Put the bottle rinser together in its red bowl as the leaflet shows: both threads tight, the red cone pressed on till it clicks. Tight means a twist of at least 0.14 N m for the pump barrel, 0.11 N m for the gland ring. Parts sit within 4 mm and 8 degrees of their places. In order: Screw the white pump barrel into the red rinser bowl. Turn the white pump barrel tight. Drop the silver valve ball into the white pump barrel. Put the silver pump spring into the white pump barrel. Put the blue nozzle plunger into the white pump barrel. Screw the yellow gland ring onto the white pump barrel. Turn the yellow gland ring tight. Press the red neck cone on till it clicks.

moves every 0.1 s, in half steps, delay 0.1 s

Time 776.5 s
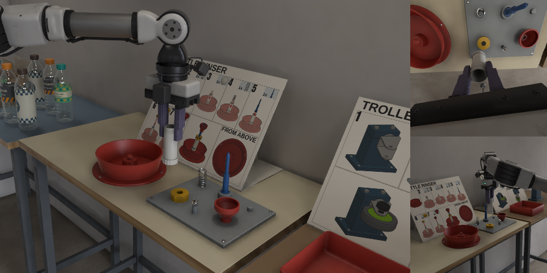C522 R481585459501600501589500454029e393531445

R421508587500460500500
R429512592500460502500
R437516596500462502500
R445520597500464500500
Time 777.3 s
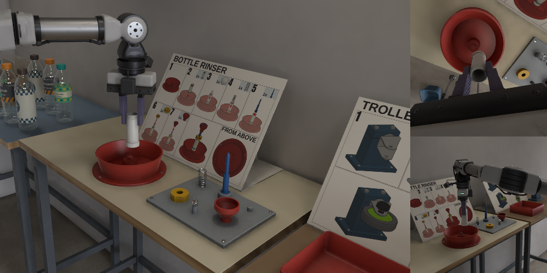C522 R460593492500600501600500494029e382537444

R495514516
R498506504500500500500
hold
hold
hold
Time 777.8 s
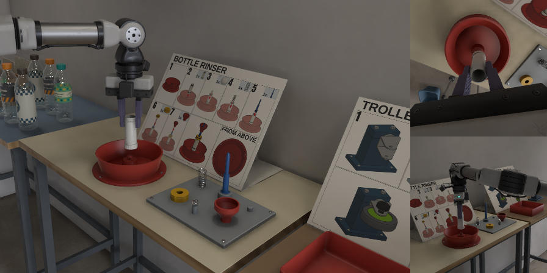C522 R459595494500600501600500494029e382538444

hold
R498512502
R494524502
R494530500
R498528500
R500524500
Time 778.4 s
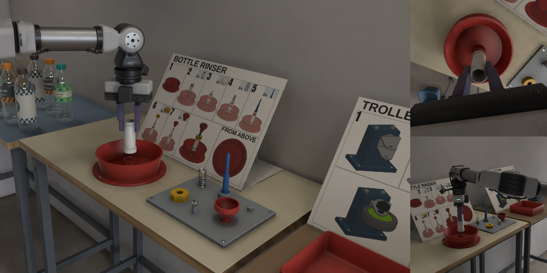C522 R458600494500600501600500494029e382540445

R500520500
R500510500
hold
hold
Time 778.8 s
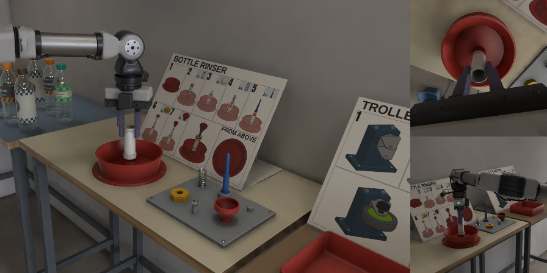C522 R458602494500600501600500494029e382541445

R500504500500530500500
R500502500502562500500
R500502500502588500500
R500502500500602500500
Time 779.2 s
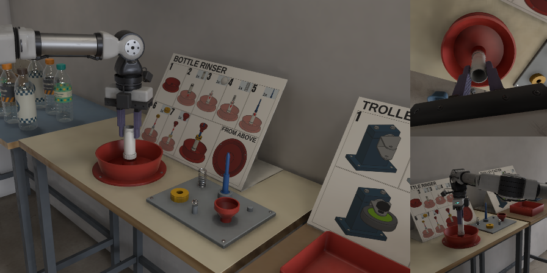C522 R458602494500600501595500467029e381542445

R500502500500608500500
R500502500500610500500
R500502500502612500500
R500502500502610500500
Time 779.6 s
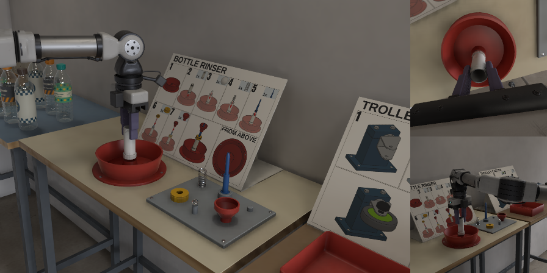C522 R458602494500600501547501412029e381545446

R500502500502610500500
R500502500500610500500
R500502500502610500500
R500502500502610500500
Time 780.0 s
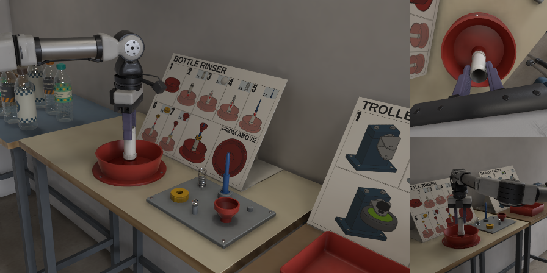C522 R458602494500600501472501404029e381547446

R500502500502610500500
R500502500502610500500
R500502500502610500500
R500502500502610500500
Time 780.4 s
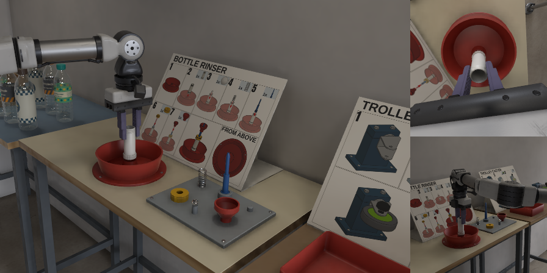C522 R458602494500600501409501459028e381549446

R500502500502610500500
R498502500502610500500
R498502502500610500500
R500502502500608500500
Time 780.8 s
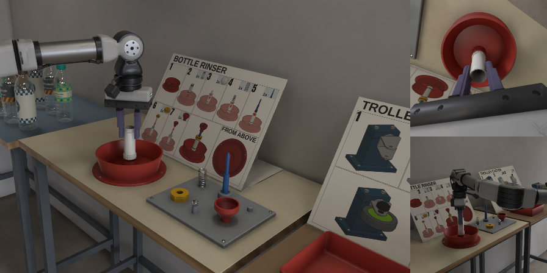C522 R458602494500600501406500534028e381551446

R500502500502596500500
R500502500502578500514
R500502500500546500500
R500502502500518500500
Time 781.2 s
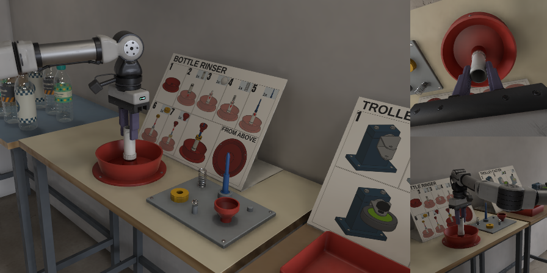C522 R458603494500600501436499576028e381552447

hold
hold
R500500500
R500500498500494500500
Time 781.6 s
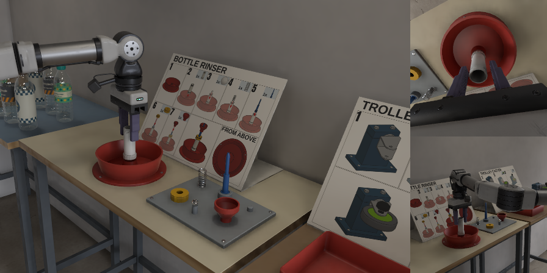C522 R458603494500600501438499579042e381552447

R500498500500468500500
R500498500500436500500
R500498500500408500500
R500500500500392500500
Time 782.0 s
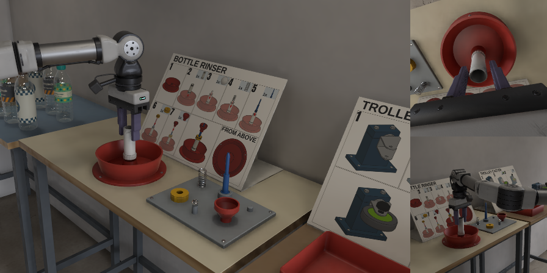C522 R458603494500600501418500557042e381551446

R500498500500386500500e500500500
R502498500500384500500
R502500500500384498500
R500500500500384498500
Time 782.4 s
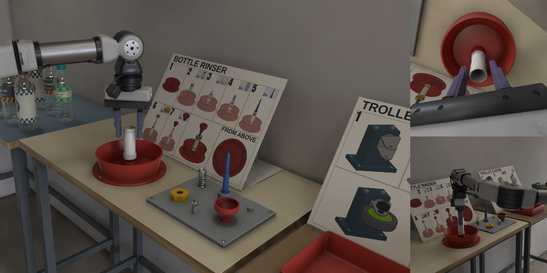C522 R458602494500600502404501472042e381550446

R500500500500384500500
R500500500498382500500
R500502500498382500500
R500500502500384498500
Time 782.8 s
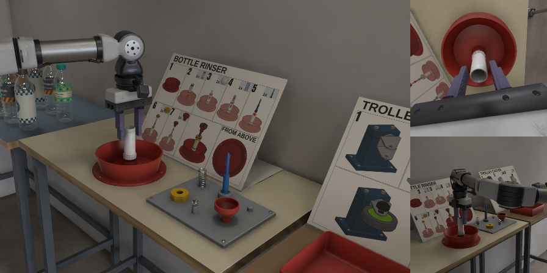C522 R458603494500600501447501416042e381548446

R500500500500384500500
R500500500500384500500
R500502500500384500500
R500500500500384500500
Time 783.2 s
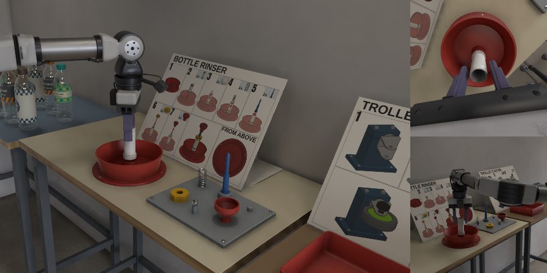C522 R458603494500600501534501406042e381546446

R500500500500382500500
R500500500500382500500
R500500500500384500500e500492498
R500498500500384500500
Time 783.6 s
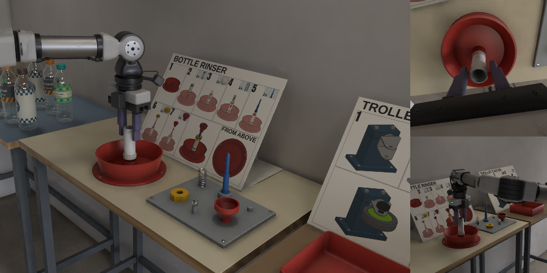C522 R458603494500600501592500461042e381543445

R500500500500384498500
R500500500500384498500
R498502500500384500500
R500500500500384500500
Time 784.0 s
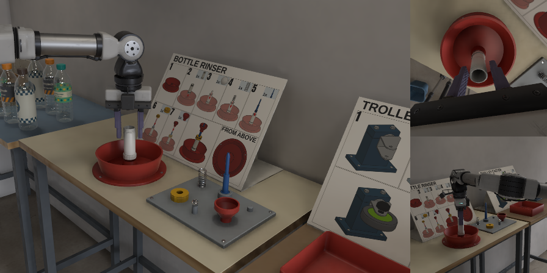C522 R458603494501600501595499530042e381540445

R500500500500384500500
R500500500498382500500
R500500500498382500500
R502500500500386500500e504486496
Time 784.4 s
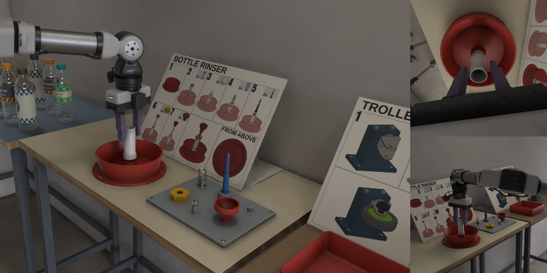C522 R458603494500600501543499590042e383535444

R502500500500398500500
R500500500500416500476
R500500500500450500500
hold
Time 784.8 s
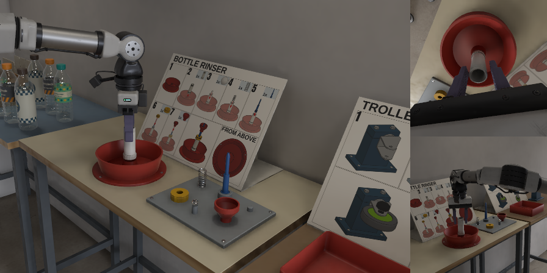C522 R458603494500600501476499597036e383533443

hold
R500500500
hold
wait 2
R500500500500532500500
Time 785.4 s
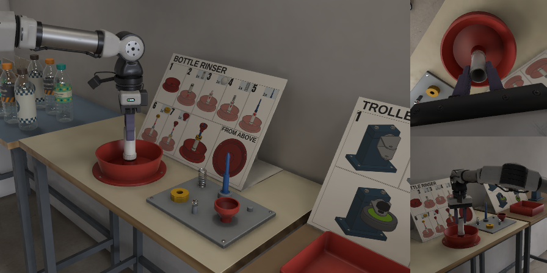C522 R458603494500600501475499597028e383533443

R500500500500566500500
R500500500500594500500
R500500500500606500500
R498500502500614500500
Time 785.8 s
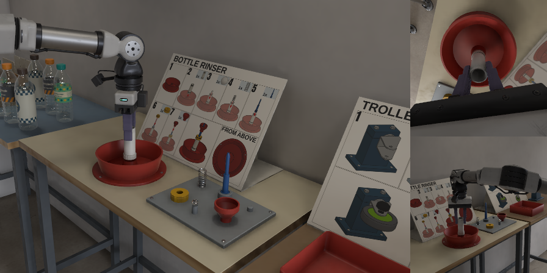C522 R458603494500600501532499595028e383536444

R498500502500614500500
R500500502500614500500
R500500502500616500500
R500500502500616500500
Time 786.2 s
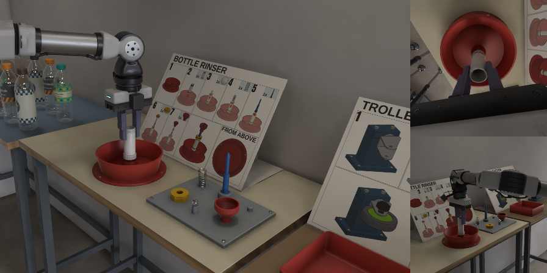C522 R458603494500600501586499551028e382540445

R500500502502616500500
R500500502502614500500
R500500502502616500500
R500500502502616500500
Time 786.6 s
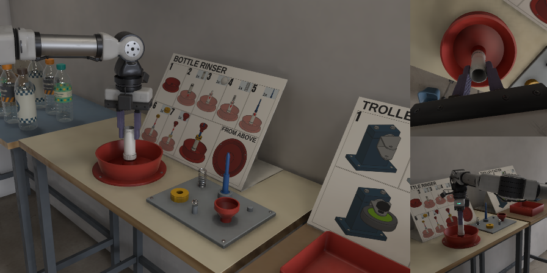C522 R458603494500600501593500464028e381543445

R500500502502616500500
R500500502502614500500
R500500502502614500500
R500500502502616500500
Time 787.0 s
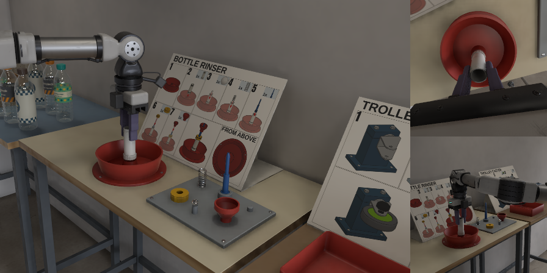C522 R458603494500600501548501412028e381546446

R500500502502616500500
R502500502502616500500
R502500502500614500500
R500500502500616498500
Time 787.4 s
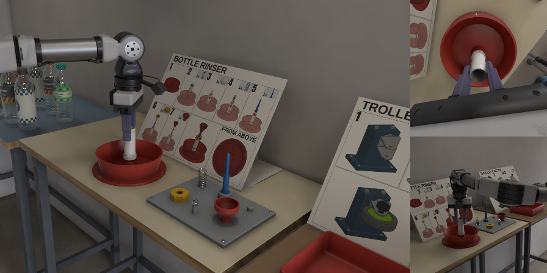C522 R458603494500600501469501405028e381548446

R500500502500616498500
R500500500500616500500
R500500500500614500500
R500500500500614500500
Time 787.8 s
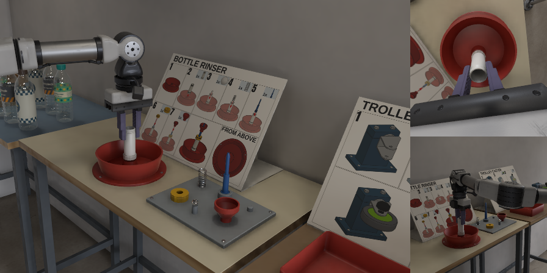C522 R458603494500600501410500456028e381550446

R500500500500616500500
R500500500500616500500
R500500500500614500500
R500500500500600500500
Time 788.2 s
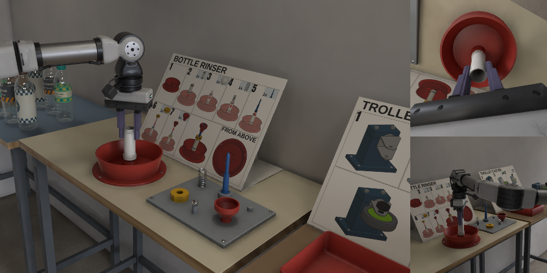C522 R458603494500600501410500543028e381552447

R500500500500582500514
R500500500500550500500
hold
hold
